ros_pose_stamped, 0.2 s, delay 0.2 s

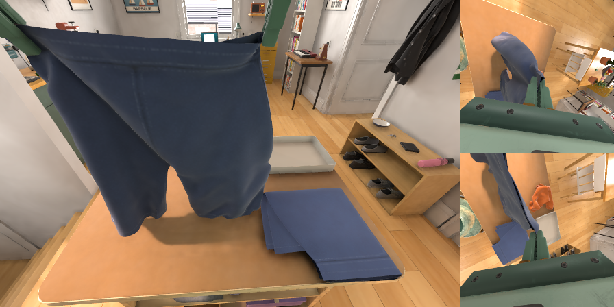R 498 -77 494, 46 6 -89, 89 -2 46, 2. L 497 276 486, 48 -2 -87, 87 0 48, 3. Base. Head -3 38. Camera 177 -4 525, 78 -3 -62, -4 -100 0
right_pose: {position: {x: 0.4976, y: -0.0769, z: 0.4943}, orientation: {x: 0.689, y: 0.684, z: 0.189, w: 0.147}}
right_gripper: {position: 0.0019}
left_pose: {position: {x: 0.4973, y: 0.2761, z: 0.4859}, orientation: {x: 0.685, y: 0.684, z: 0.168, w: 0.186}}
left_gripper: {position: 0.0033}
base: {forward: 0.0000, left: 0.0000, turn_left: 0.000}
head: {pan: -0.044, tilt: 0.672}

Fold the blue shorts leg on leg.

right_pose: {position: {x: 0.4880, y: -0.1105, z: 0.4947}, orientation: {x: 0.701, y: 0.695, z: 0.120, w: 0.107}}
right_gripper: {position: 0.0035}
left_pose: {position: {x: 0.4872, y: 0.2402, z: 0.4786}, orientation: {x: 0.698, y: 0.696, z: 0.118, w: 0.122}}
left_gripper: {position: 0.0007}
base: {forward: 0.0002, left: 0.0000, turn_left: 0.000}
